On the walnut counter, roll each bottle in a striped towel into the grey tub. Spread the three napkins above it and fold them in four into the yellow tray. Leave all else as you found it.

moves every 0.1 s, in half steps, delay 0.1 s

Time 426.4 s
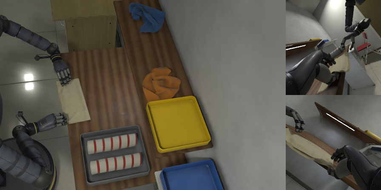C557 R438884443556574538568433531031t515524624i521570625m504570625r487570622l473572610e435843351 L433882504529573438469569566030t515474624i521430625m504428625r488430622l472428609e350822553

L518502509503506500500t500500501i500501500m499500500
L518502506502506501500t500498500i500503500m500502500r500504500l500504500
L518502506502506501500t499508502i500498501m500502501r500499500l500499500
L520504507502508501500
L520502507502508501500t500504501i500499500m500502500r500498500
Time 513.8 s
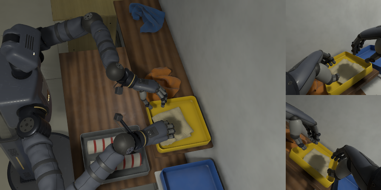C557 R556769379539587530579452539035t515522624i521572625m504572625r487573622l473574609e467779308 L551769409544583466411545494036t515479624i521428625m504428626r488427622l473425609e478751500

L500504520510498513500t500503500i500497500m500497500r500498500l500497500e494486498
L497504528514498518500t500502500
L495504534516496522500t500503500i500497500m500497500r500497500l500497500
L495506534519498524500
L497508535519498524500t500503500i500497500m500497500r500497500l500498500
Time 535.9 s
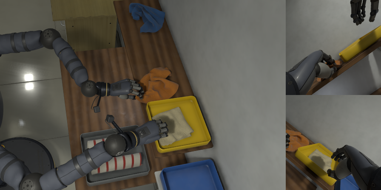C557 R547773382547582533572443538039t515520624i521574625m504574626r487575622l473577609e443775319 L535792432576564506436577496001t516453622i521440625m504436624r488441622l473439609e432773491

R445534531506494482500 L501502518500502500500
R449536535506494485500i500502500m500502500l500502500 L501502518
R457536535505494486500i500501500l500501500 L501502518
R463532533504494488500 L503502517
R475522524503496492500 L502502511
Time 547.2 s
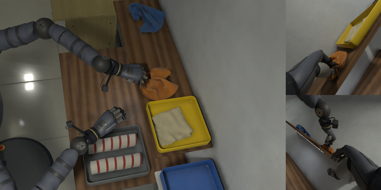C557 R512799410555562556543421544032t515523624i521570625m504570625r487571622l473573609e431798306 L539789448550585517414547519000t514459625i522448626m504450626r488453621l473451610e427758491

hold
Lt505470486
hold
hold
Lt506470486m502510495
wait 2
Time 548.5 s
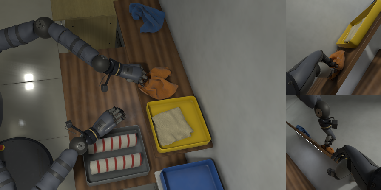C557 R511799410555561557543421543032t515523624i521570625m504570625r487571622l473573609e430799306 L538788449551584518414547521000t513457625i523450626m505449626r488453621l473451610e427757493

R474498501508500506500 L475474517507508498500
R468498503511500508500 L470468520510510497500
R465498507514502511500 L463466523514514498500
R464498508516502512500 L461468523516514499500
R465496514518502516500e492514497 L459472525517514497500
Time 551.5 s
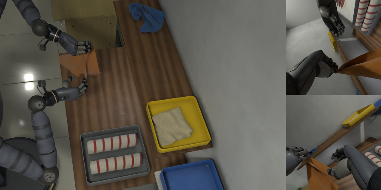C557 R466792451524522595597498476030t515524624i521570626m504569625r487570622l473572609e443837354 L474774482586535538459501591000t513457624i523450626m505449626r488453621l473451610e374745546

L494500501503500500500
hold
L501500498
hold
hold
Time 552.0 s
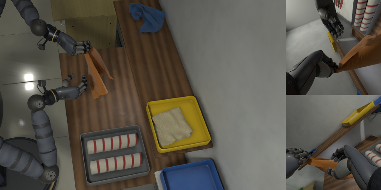C557 R466791452524520595597499476030t515524624i521570626m504569625r487570622l473572609e443837356 L474775482586534538459499591000t513457624i523450626m505449626r488453621l473451610e372746547

hold
hold
hold
hold
hold
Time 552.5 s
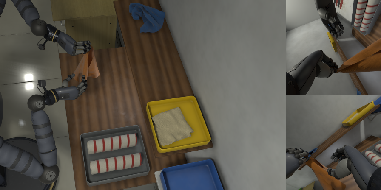C557 R466791452524520595597499476030t515524624i521570626m504569625r487570622l473572609e443837356 L474775482586534538459499591000t513457624i523450626m505449626r488453621l473451610e372746547

hold
hold
hold
hold
hold
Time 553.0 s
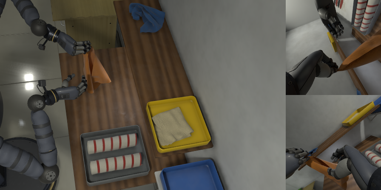C557 R466791452524520595597499476030t515524624i521570626m504569625r487570622l473572609e443837356 L474775482586534538459499591000t513457624i523450626m505449626r488453621l473451610e372746547

hold
hold
hold
hold
hold
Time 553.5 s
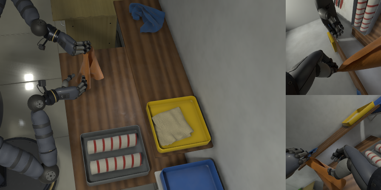C557 R466791452524520595597499476030t515524624i521570626m504569625r487570622l473572609e443837356 L474775482586534538459499591000t513457624i523450626m505449626r488453621l473451610e372746547

hold
hold
hold
hold
hold
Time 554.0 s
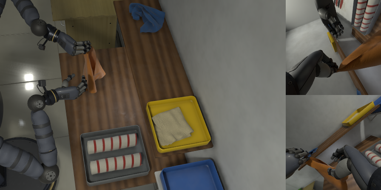C557 R466791452524520595597499476030t515524624i521570626m504569625r487570622l473572609e443837356 L474775482586534538459499591000t513457624i523450626m505449626r488453621l473451610e372746547

hold
hold
hold
hold
hold
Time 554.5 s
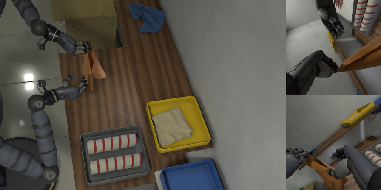C557 R466791452524520595597499476030t515524624i521570626m504569625r487570622l473572609e443837356 L474775482586534538459499591000t513457624i523450626m505449626r488453621l473451610e372746547

hold
hold
hold
hold
hold
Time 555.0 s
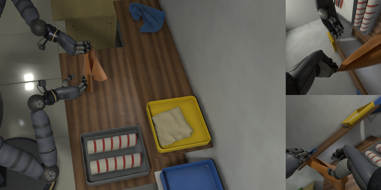C557 R466791452524520595597499476030t515524624i521570626m504569625r487570622l473572609e443837356 L474775482586534538459499591000t513457624i523450626m505449626r488453621l473451610e372746547

hold
hold
hold
hold
hold
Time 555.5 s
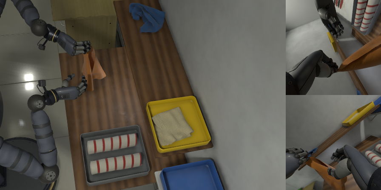C557 R466791452524520595597499476030t515524624i521570626m504569625r487570622l473572609e443837356 L474775482586534538459499591000t513457624i523450626m505449626r488453621l473451610e372746547

hold
hold
hold
hold
hold
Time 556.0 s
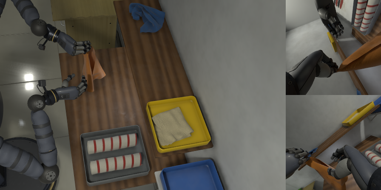C557 R466791452524520595597499476030t515524624i521570626m504569625r487570622l473572609e443837356 L474775482586534538459499591000t513457624i523450626m505449626r488453621l473451610e372746547

hold
hold
hold
hold
hold
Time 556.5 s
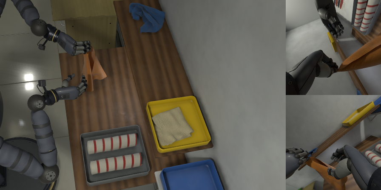C557 R466791452524520595597499476030t515524624i521570626m504569625r487570622l473572609e443837356 L474775482586534538459499591000t513457624i523450626m505449626r488453621l473451610e372746547

hold
hold
hold
hold
hold
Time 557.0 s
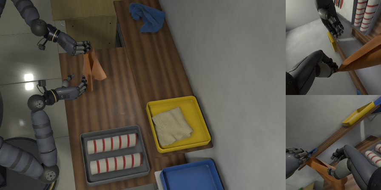C557 R466791452524520595597499476030t515524624i521570626m504569625r487570622l473572609e443837356 L474775482586534538459499591000t513457624i523450626m505449626r488453621l473451610e372746547

hold
hold
hold
hold
hold
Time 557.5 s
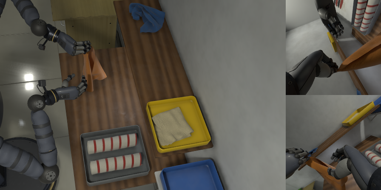C557 R466791452524520595597499476030t515524624i521570626m504569625r487570622l473572609e443837356 L474775482586534538459499591000t513457624i523450626m505449626r488453621l473451610e372746547

hold
hold
hold
hold
hold
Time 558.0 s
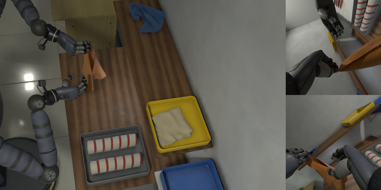C557 R466791452524520595597499476030t515524624i521570626m504569625r487570622l473572609e443837356 L474775482586534538459499591000t513457624i523450626m505449626r488453621l473451610e372746547

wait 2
R500500500500502500500 L501500498497498500500
R501500498 L505498496496496502500e506490492
R503500500500504500500 L506498495496494502500e508484489
R505500496500504500500 L508498493495492504500e512486487
R505500496502506501500 L510498493494490505500
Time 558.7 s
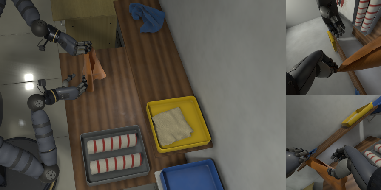C557 R466791452526521594596499474030t515524624i521570626m504569625r487570622l473572609e443838356 L475774481584536540456501590000t513457624i523450626m505449626r488453621l473451610e373744545

R507498498502506501500 L513498492492488507500
R507498498500508500500 L514498491490484507500
R508498496500508500500 L517498487488482509500
R509500494500510500500 L519496484487482510500
R511500496500510500500 L521494485486480509500
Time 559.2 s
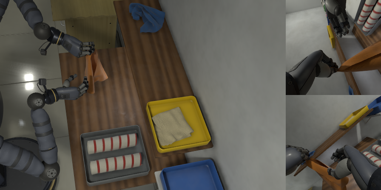C557 R469791451532520593595500467030t515524624i521570626m504569625r487570622l473572609e443838358 L478774479575546547444506583000t513457624i523450626m505449627r488453621l473451610e380740540

R511500496500512500500 L521496485484478511500
R511500496500512500500 L522496487484478511500
R511498496501510498500 L523496485484478511500
R511498496501510498500 L523496485484478511500
R512500494502512501500e504496508 L523496485484478511500e527482460
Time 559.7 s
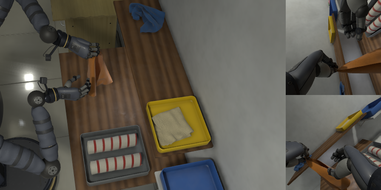C557 R472791450542519589590499457030t515524624i521570626m504569625r487570622l473572609e443838362 L484774475558562554427510567000t513456624i523450626m505449627r488453621l473451610e390734529

R512500494502512501500 L522496487484478511500
R511498496500510500500 L522496487486478509500
R510498497500510500500 L522496487486478509500
R511498496501512498500 L522496487484478511500
R511500496501512498500 L524496488484478511500
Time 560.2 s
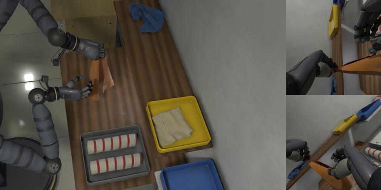C557 R476791448551519584585500448030t515524624i521570626m504569625r487570622l473572609e444837365 L490773472540574554414510549000t513456624i523450626m505449627r488453621l473451610e397732519

R511500496500512500500 L524496488484478511500
R512500497500510500500 L522496487484478511500
R511500496502510501500 L522498487484478511500
R511498496502510501500 L523498489486480509500
R511498496500510500500 L520496490487480510500
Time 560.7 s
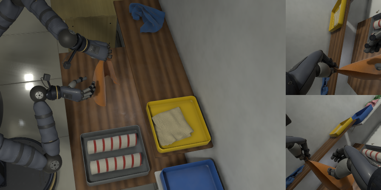C557 R479791447559518579580500440030t515524624i521570626m504569625r487570622l473572609e444837368 L495773468521585549405507530000t513456624i523450626m505449627r488453621l473451610e405733510

R510500497500510500500 L519496491488482509500
R507500498501508498500 L517496490490484507500e518502469
R507498498501508498500 L513498492491486506500e515502473
R507500498500506500500 L511500496492488504500e513504480
R504500498500504500500 L509500494492492504500
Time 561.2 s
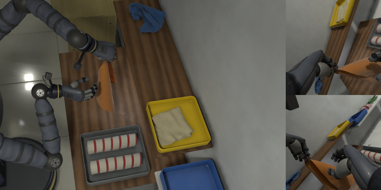C557 R481791446565518574575500434030t515524624i521570626m504569625r487570622l473572609e444837370 L499773466509590543401502516000t513456624i523450626m505449627r488453621l473451610e409734503

R503498500500504500500 L507498498495492504500
R503498500 L504498498
L503498500499498502500
hold
hold
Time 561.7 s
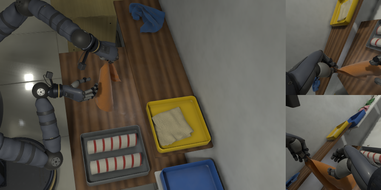C557 R482790445566518573574500433030t515524624i521570626m504569625r487570622l473572609e445837370 L500773465505591540401500512000t513456624i523450626m505449627r488453621l473451610e411735500

hold
L500500500
hold
hold
hold
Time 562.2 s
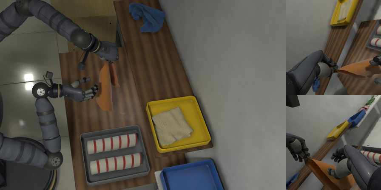C557 R482790446566518573574500433030t515524624i521570626m504569625r487570622l473572609e445837370 L500773465505591540401500512000t513456624i523450626m505449627r488453621l473451610e411735500

hold
hold
hold
hold
hold
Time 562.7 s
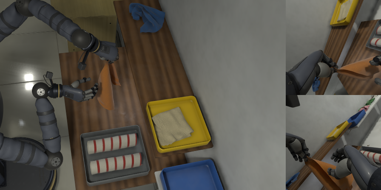C557 R482790446566518573574500433030t515524624i521570626m504569625r487570622l473572609e445837370 L500773465505591540401500512000t513456624i523450626m505449627r488453621l473451610e411735500

hold
hold
hold
hold
hold
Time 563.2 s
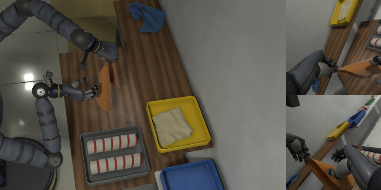C557 R482790446566518573574500433030t515524624i521570626m504569625r487570622l473572609e445837370 L500773465505591540401500512000t513456624i523450626m505449627r488453621l473451610e411735500

hold
hold
hold
hold
hold
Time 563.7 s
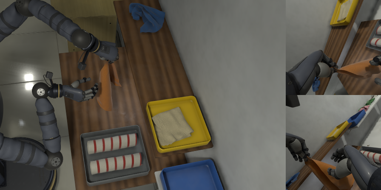C557 R482790446566518573574500433030t515524624i521570626m504569625r487570622l473572609e445837370 L500773465505591540401500512000t513456624i523450626m505449627r488453621l473451610e411735500

hold
hold
hold
hold
hold
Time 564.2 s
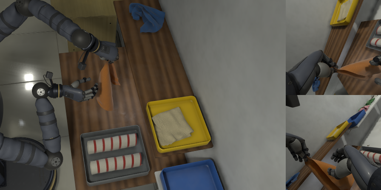C557 R482790446566518573574500433030t515524624i521570626m504569625r487570622l473572609e445837370 L500773465505591540401500512000t513456624i523450626m505449627r488453621l473451610e411735500

hold
hold
hold
hold
hold
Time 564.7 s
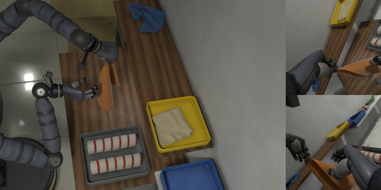C557 R482790446566518573574500433030t515524624i521570626m504569625r487570622l473572609e445837370 L500773465505591540401500512000t513456624i523450626m505449627r488453621l473451610e411735500

hold
hold
hold
hold
hold
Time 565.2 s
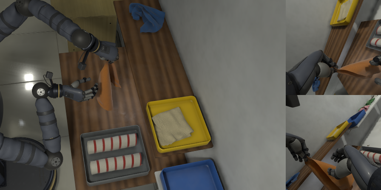C557 R482790446566518573574500433030t515524624i521570626m504569625r487570622l473572609e445837370 L500773465505591540401500512000t513456624i523450626m505449627r488453621l473451610e411735500

hold
hold
hold
R500500503500502500500
R500498507500504500500e504492511
R501498516500508500500e508488523
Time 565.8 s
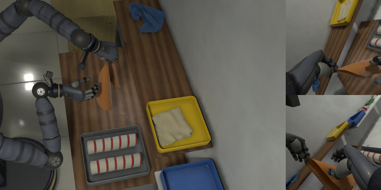C557 R482790446567518572573500432030t515524624i521570626m504569625r487570622l473572609e445836371 L500773465505591540401500512000t513456624i523450626m505449627r488453621l473451610e411735500

R503498522500510500500
R503496530500512500500
R503494532500514500500
R506496532500514500500
R509496529501514498500i500499500r500499500l500499500
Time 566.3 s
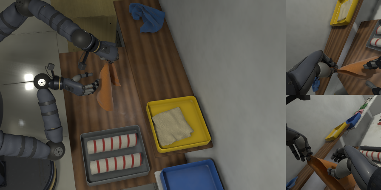C557 R484789453575518564565500424030t515524624i521570626m504569625r487570622l473572609e446833383 L500773466505591540401500512000t513456624i523450626m505449627r488453621l473451610e411735500

R511498523500512500500
R514498518500510500500
R519498511498508499500t500501500
R521500508500508500500t500499500i500499500r500499500l500499500e506488509
R524500505500506500500t500504499i500497499m500499499
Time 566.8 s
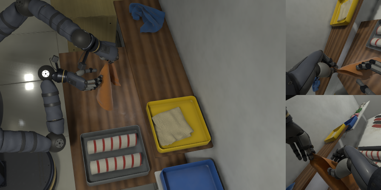C557 R488789457581517557557500418029t515524624i521568626m504569625r487569622l473571609e446830389 L500773465505591540401500512000t513456624i523450626m505449627r488453621l473451610e411735500

R524498505500504500500t500503500i500498500m500497500r500498500l500497500
R521498505t500505500i500497500m500499500
R518500503500502500500t501511498i500494499m500497500r500497500l499496500
R516500502t500499500i500499500m501500500r500496500l499496500
R513500502t500506498i500496499m500497499r500494500l500494500
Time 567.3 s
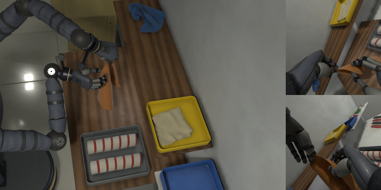C557 R494789458582518554555500417017t516533623i521563625m504566625r487565622l472567609e447829390 L500773465505591540401500512000t513456624i523450626m505449627r488453621l473451610e411735500

R509500502t501514496i500492498m500495499r500495500
R507500500t502524491i499487496m500492498
Rt499494502i500502501m500499501r500501500l500501500
Rt499493503i500503501r500498500l500498500
Rt501503500i500496499m500499500r500497500l500497500
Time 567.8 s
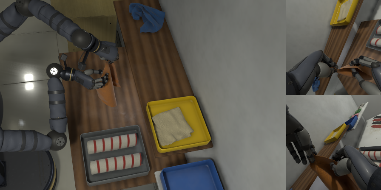C557 R496789459582517554555500417008t515537622i521559624m504562625r487561622l473563609e447829390 L500773465505591540401500512000t513456624i523450626m505449627r488453621l473451610e411735500

Rt503520492i500489496m500494497r500496500
Rt500495502i500502501m500498500r500501500l500501500
Rt500498501i500501501r500498500l500498500
Rt501507498i499496499m500499501
Rt501514495i500493498m500497499r500497500l500497500
